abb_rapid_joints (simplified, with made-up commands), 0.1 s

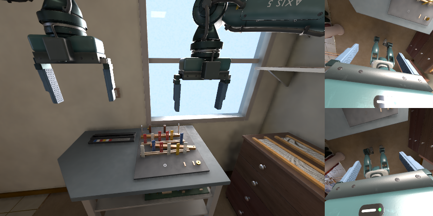R joints 149 30 -117 91 -41 98 -128, 390 -146 472, 0 0 -100, 0 -100 0, 110. L joints 153 26 -120 83 -36 101 -132, 392 141 508, 0 0 -100, 0 -100 0, 110. Torso joints 453. Base. Head -7 22. Camera 121 -12 579, 92 -11 -37, -12 -99 0
T_ROB_R: MoveAbsJ [149.4,30.3,-116.7,91.0,-41.0,98.3,-128.0], v10, fine, tool0;
T_ROB_R: g_MoveTo 110.0;
T_ROB_L: MoveAbsJ [153.5,25.7,-120.4,83.5,-36.4,101.5,-132.3], v10, fine, tool0;
T_ROB_L: g_MoveTo 110.0;
Set_torso [453.0];
Set_base [0.0,0.0,0.0];
Set_head [-7.1,21.9];

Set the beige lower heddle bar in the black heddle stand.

T_ROB_R: MoveAbsJ [149.3,30.1,-116.7,90.7,-41.0,98.4,-128.0], v80, fine, tool0;
T_ROB_L: MoveAbsJ [153.4,25.7,-120.4,83.3,-36.4,101.5,-132.5], v100, fine, tool0;
Set_base [8.1,13.8,-3.9];
